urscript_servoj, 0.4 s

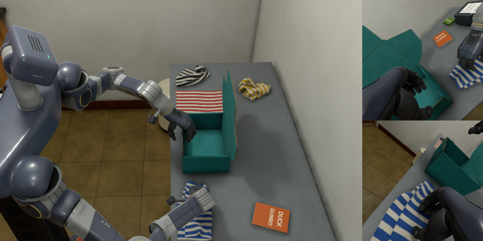R joints 22 65 -94 64 100 -52 -59, 504 6 825, 0 0 -100, 0 100 0, 36, tips 15 21 125, 21 72 125, 4 72 125, -13 73 122, -28 75 109. L joints 65 66 -81 119 49 -79 37, 458 206 997, 0 0 -100, -98 17 0, 36, tips 15 -21 124, 21 -72 125, 4 -72 125, -13 -73 122, -28 -75 109. Torso joints 609. Base. Camera 443 -788 2044, 1 72 -69, 100 -2 0
servoj([0.3798, 1.1258, -1.6447, 1.1104, 1.7534, -0.9057, -1.0325]) # right
rq_move(160) # right
set_thumb([0.015, 0.021, 0.125]) # right
set_index([0.021, 0.072, 0.125]) # right
set_middle([0.004, 0.072, 0.125]) # right
set_ring([-0.013, 0.073, 0.122]) # right
set_little([-0.028, 0.075, 0.109]) # right
servoj([1.1402, 1.1446, -1.4186, 2.0815, 0.8611, -1.3857, 0.6523]) # left
rq_move(159) # left
set_thumb([0.015, -0.021, 0.124]) # left
set_index([0.021, -0.072, 0.125]) # left
set_middle([0.004, -0.072, 0.125]) # left
set_ring([-0.013, -0.073, 0.122]) # left
set_little([-0.028, -0.075, 0.109]) # left
set_torso([0.609])
set_base([0.000, 0.000, 0.0000])

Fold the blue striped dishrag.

servoj([0.3741, 1.1088, -1.6392, 1.0878, 1.7593, -0.9062, -1.0639]) # right
rq_move(159) # right
set_thumb([0.015, 0.022, 0.124]) # right
set_index([0.021, 0.073, 0.125]) # right
set_middle([0.004, 0.073, 0.125]) # right
set_little([-0.028, 0.076, 0.109]) # right
servoj([1.1407, 1.1435, -1.4200, 2.0816, 0.8597, -1.3849, 0.6522]) # left
set_index([0.021, -0.073, 0.126]) # left
set_middle([0.004, -0.073, 0.125]) # left
